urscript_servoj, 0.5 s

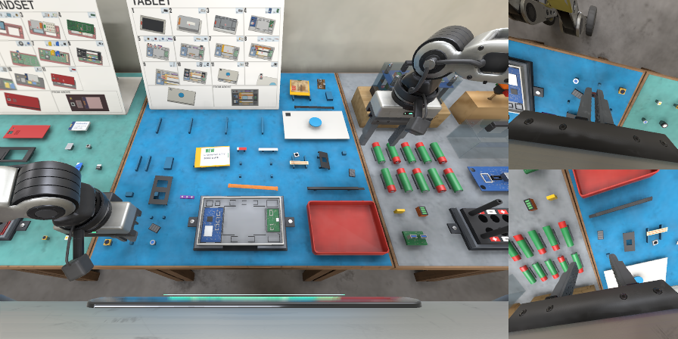R joints 96 56 -115 99 -90 69 -135, 444 -290 112, 0 0 -100, 4 100 0, 58. L joints 72 75 -113 138 55 -68 71, 239 263 52, 0 0 -100, 0 100 0, 8. Torso joints 462. Base. Head 0 58. Camera 108 0 519, 53 0 -85, 0 -100 0
servoj([1.6691, 0.9712, -2.0125, 1.7304, -1.5767, 1.2059, -2.3574]) # right
rq_move(121) # right
servoj([1.2593, 1.3172, -1.9714, 2.4100, 0.9607, -1.1864, 1.2340]) # left
rq_move(236) # left
set_torso([0.462])
set_base([0.000, 0.000, 0.0000])
set_head([0.0000, 1.0132])

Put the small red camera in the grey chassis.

servoj([1.6668, 0.9694, -2.0127, 1.7276, -1.5769, 1.2038, -2.3582]) # right
servoj([1.2837, 0.7844, -1.8393, 2.2121, 1.1141, -1.3289, 1.5127]) # left
rq_move(239) # left
set_base([0.000, 0.000, 0.0001])
set_head([-0.0002, 1.0112])
